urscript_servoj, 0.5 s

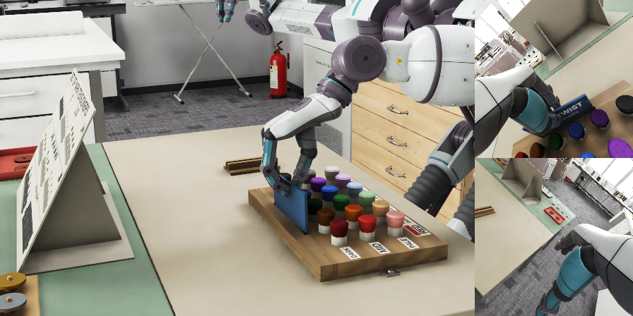R joints 110 84 -24 135 -84 103 -131, 471 -364 1156, 0 0 -100, 100 0 0, 119, tips 21 -14 152, 30 130 154, 6 130 155. L joints 127 59 -85 87 76 -57 15, 904 387 942, 10 5 -99, -96 27 -8, 1, tips 21 -45 152, 34 -66 154, 9 -67 154. Torso joints 290. Base. Camera 1621 1328 1366, -52 -80 -30, -83 55 -4
servoj([1.9207, 1.4600, -0.4175, 2.3569, -1.4645, 1.8003, -2.2863]) # right
rq_move(0) # right
set_thumb([0.021, -0.014, 0.152]) # right
set_index([0.030, 0.130, 0.154]) # right
set_middle([0.006, 0.130, 0.155]) # right
servoj([2.2143, 1.0328, -1.4761, 1.5267, 1.3296, -0.9928, 0.2593]) # left
rq_move(253) # left
set_thumb([0.021, -0.045, 0.152]) # left
set_index([0.034, -0.066, 0.154]) # left
set_middle([0.009, -0.067, 0.154]) # left
set_torso([0.290])
set_base([0.000, 0.000, 0.0000])

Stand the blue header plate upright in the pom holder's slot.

servoj([1.9227, 1.4574, -0.4172, 2.3571, -1.4646, 1.8035, -2.2849]) # right
servoj([2.2245, 1.0342, -1.4982, 1.5359, 1.3297, -0.9821, 0.2847]) # left
rq_move(255) # left
set_thumb([0.022, -0.059, 0.148]) # left
set_index([0.032, -0.059, 0.152]) # left
set_middle([0.008, -0.060, 0.151]) # left
set_base([0.000, 0.000, 0.0001])
